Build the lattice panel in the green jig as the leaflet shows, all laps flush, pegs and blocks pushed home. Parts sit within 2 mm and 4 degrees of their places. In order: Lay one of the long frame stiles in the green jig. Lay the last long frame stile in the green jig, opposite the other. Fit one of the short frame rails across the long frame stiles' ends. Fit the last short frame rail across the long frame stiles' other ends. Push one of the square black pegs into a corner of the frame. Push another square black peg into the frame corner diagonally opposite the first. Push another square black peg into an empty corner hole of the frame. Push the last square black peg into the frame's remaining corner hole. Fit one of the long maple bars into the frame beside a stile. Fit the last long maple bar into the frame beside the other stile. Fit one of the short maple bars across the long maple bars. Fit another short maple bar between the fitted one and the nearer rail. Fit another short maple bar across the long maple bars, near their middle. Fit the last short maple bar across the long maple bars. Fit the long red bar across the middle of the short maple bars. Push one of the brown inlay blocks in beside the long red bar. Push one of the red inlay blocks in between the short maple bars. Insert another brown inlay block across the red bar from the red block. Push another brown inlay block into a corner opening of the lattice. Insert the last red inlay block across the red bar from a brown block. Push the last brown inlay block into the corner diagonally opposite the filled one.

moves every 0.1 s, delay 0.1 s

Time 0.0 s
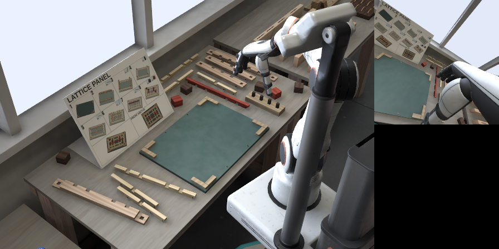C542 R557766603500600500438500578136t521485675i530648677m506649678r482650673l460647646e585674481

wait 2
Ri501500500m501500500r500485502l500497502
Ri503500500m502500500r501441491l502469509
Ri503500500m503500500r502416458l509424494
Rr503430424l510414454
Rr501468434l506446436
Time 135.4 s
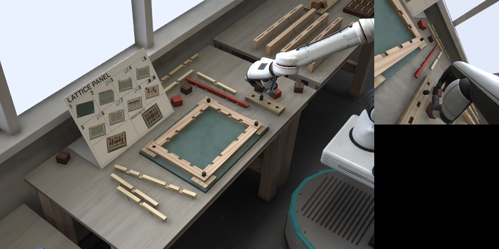C542 R578817654528590532423501564010t524544654i525589657m509562605r486557594l470556585e683713611

hold
hold
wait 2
R501505500
R500511500
R500516500
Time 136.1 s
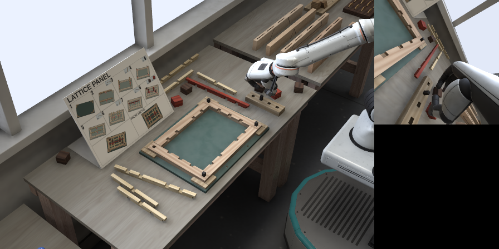C542 R578818653527590533423500563010t524544654i525589657m509562605r486557594l470556585e683713611

R501517500
R501515500
R501510500500501501500
R501505500
hold
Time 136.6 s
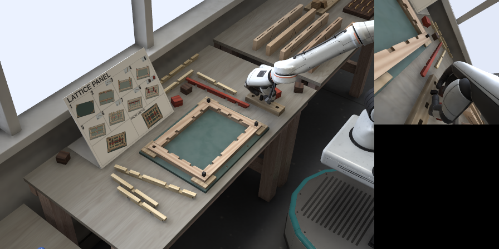C542 R578826653527590533423500564010t524544654i525589657m509562605r486557594l470556585e679713611

hold
Rt500502500i500497500
Rt500505500i500495500
Ri501495500
Ri501495500
Rt500502501i501495500
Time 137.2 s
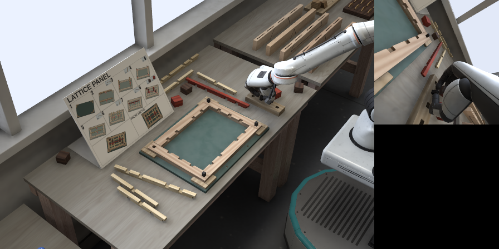C542 R578827653527591533423500564004t524548654i525585657m509562605r486557594l470556585e679713611

Rt500502501i500495500
Rt500503500i500495500
Rt500500499i500499499
Rt501502498i501497498m500500498r500500498l500500498
Rt501504497i501495496m500499495r500500496l501500496
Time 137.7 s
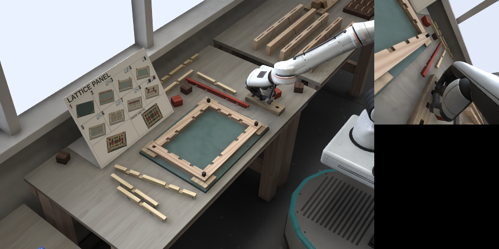C542 R578827653527591533423500564000t524550655i526580658m509562605r486557594l470556585e679713611

Rt501505498r500500496
Rt500505498i500495498m500500495r500500496l501501496
Rm500500495r500500496l501501496
Rr500501496
Rm500500496r500501496l500501497
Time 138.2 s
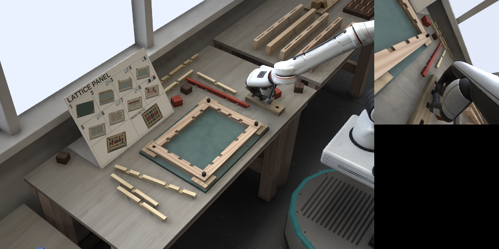C542 R578827653527591533423500564000t524550654i526579656m509562598r486557588l470557579e679713611

Rm500500496r500501496l500501497
R501495500
R501490500m500501496r500501497l500501497
R500481501
R501474501m500501497r499502498l500501498
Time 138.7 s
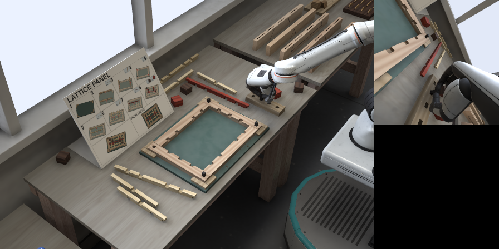C542 R578825653527591533423500564000t524550654i526579656m509562592r486558582l470558575e680713611

R501472500m500502498r499502498
R501475500
R501483500r500502499
R500489501
R500495501
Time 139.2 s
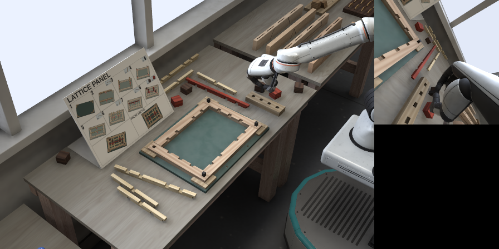C542 R578812653527591533423500564000t524551654i526579656m509564589r486560580l469559573e686713611

hold
hold
R501499500 B500501500
B502507500
B504518500
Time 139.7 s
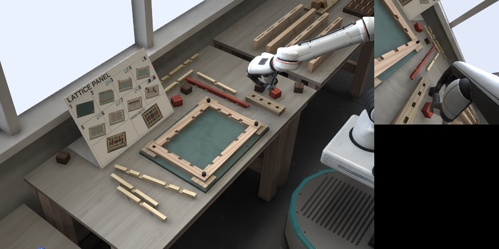C542 R578811653527591533423500564000t524551654i526579656m509564589r486561580l469559573e686713611

B507532500
B510543500
B512552500
B513558499
B514561499
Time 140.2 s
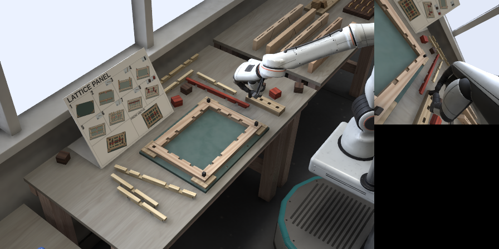C542 R561811640527591532423500564000t524551654i526579656m509564589r486561580l469559573e671713599

B513560500
B512556500
B511549500
B510540500
B507529500
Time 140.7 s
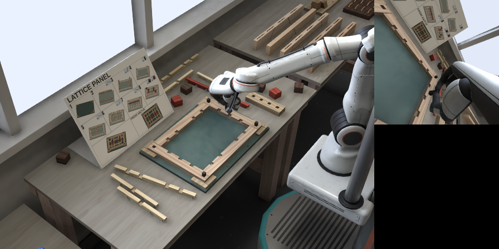C542 R536811620527590533423500564000t524551654i526579656m509564589r486561580l469559573e646713579

B504517499
hold
hold
hold
hold
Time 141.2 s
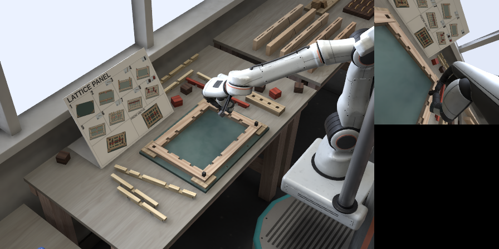C542 R532811617527591533424500564000t524551654i526579656m509564589r486561580l469559573e640713574

R498500498500498500500
R495499497500496500500
R490499494500492500500
R484499491500488500500
R479500488500485500500
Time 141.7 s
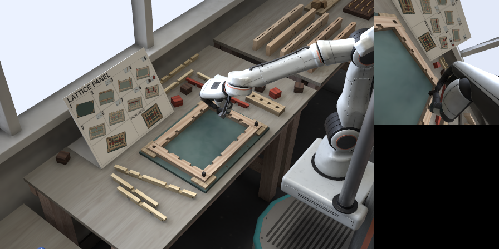C542 R528811615525590535418500557000t524551654i526579656m509564589r486561580l469559573e639713574

R476500486500483500500
R475500485499482501500
R476499485499482501500
R476499485499481501500
R475499485499481501500
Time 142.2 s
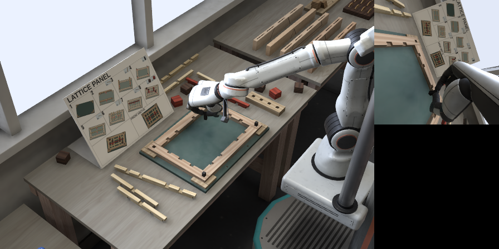C542 R514811607513590541404501528000t524551654i526579656m509564589r486561580l469559573e636713574

R476499486499482501500
R475500486499481501500
R475499486499481501500
R475499486499481501500
R475499486499482501500
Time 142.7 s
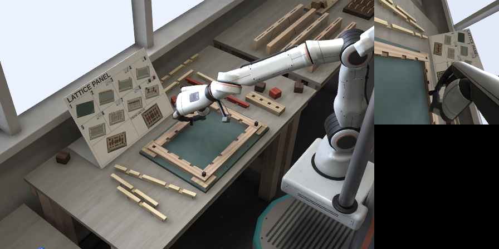C542 R500811599499590543400502494000t524551654i526579656m509564589r486561580l469559573e631713574

R476500487499482501500
R476499487499482501500
R476499487499482501500
R476499487499482501500
R476499488499482501500
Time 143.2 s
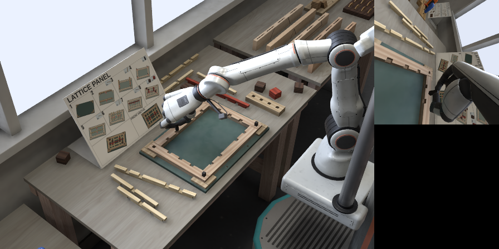C542 R485811591485590541408502461000t524551654i526579656m509564589r486561580l469559573e622715575

R476499487498482501500
R475500487498482501500
R476501487499482501500
R477501488499483501500
R480502489499485501500
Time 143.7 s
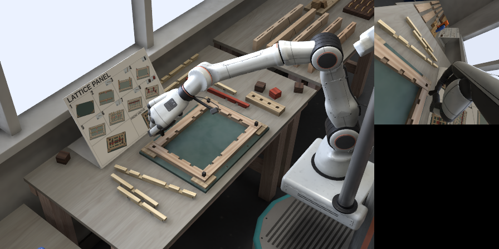C542 R471812584473590534425502433000t524551654i526579656m509564589r486561580l469559573e610718577

R483504491499487501500
R490506494499492500500
R495506497499495500500
R498504499
hold
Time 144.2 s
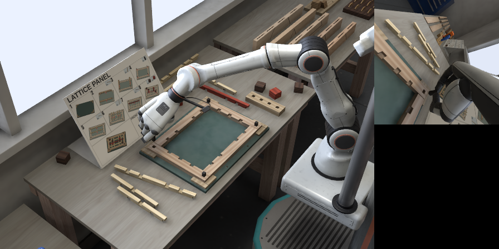C542 R464815580468590528438502422000t524551654i526579656m509564589r486561580l469559573e600723579

R501499500499500501500
R502498500
hold
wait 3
R502499500
hold
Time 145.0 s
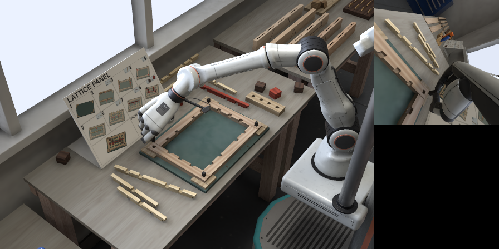C542 R464815580467590527438501422000t524551654i526579656m509564589r486561580l469559573e600723579

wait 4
R501499501499500499500
R501500501498500497500
R500503501496499495500
R499504501494499494500
R499505501493499493500
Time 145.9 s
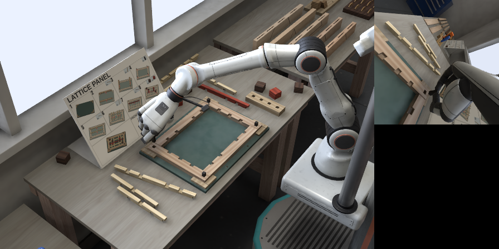C542 R464816580470592524438501421000t524551654i526579656m509564589r486561580l469559573e598724580

R499504501493499492500
R499505501493499492500
R500505501494499493500
R500503500495499495500
R500501500
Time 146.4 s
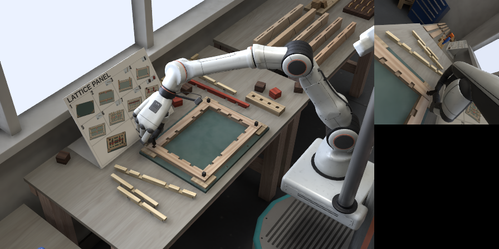C542 R464820580484598512440500420000t524551654i526579656m509564589r486561580l469559573e589730584

R501501501499500499500
R501502501
R501503500
R500502500
R499501501
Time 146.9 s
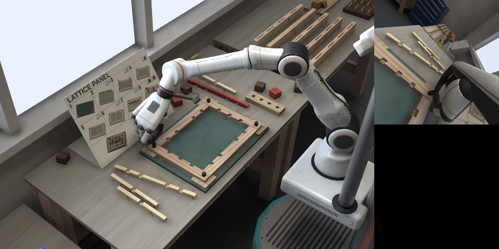C542 R464821580486599509441499420000t524551654i526579656m509564589r486561580l469559573e587732585

R498500502500500501500
R501500500503500505500
R505499498507500510500
R507500496508500512500
R507501496508500511500
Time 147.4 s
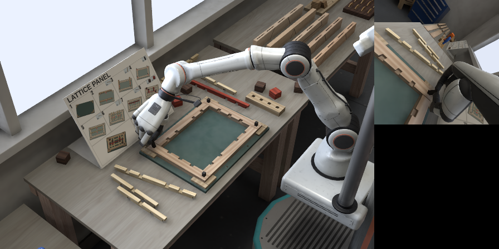C542 R463822580479597514441499420000t524551654i526579656m509564589r486561580l469559573e590729583

R504501498505500506500
R502499499502500502500
hold
R502499500
hold
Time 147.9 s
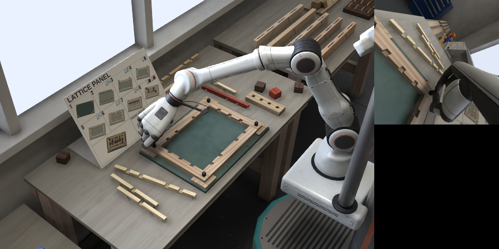C542 R464823579470593521440499420000t524551654i526579656m509564589r486561580l469559573e595725581

R501500500
R501502500t501504499i501495497
R501503500
R502503500
R502502500
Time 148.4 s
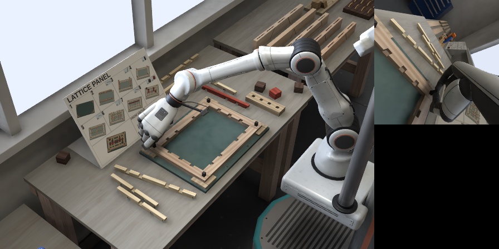C542 R464824579470593521440499420000t524551654i526579656m509564589r486561580l469559573e595726581

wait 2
Rt501503499i501496498
Rt500501500i500499500
Rt500499500i500501500
Rt500499500i500501500
Rt500498500i500502500
